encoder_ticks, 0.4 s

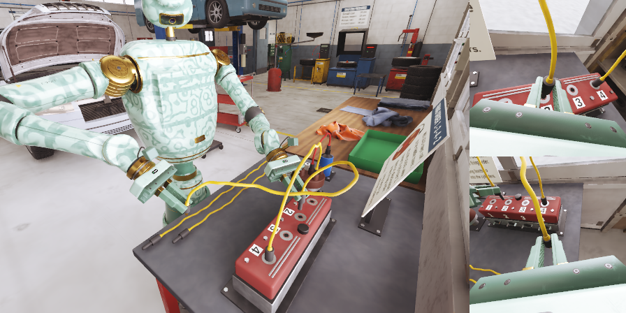R joints 37 87 -62 129 30 -33 67, 440 -327 228, 75 26 -61, 35 -94 2, 15. L joints 48 2 -57 70 13 -48 54, 636 -64 189, 80 -38 -46, -42 -91 0, 20. Torso joints 416. Base. Camera 819 -580 588, -57 68 -46, 78 63 -2
2464,3035,1341,3515,2388,1676,2806,15,2593,2069,1404,2841,2199,1503,2661,20,416,0,0,2048

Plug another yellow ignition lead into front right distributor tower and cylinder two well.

2463,3035,1341,3515,2385,1677,2808,0,2589,2047,1399,2772,2148,1570,2664,0,416,0,0,2048
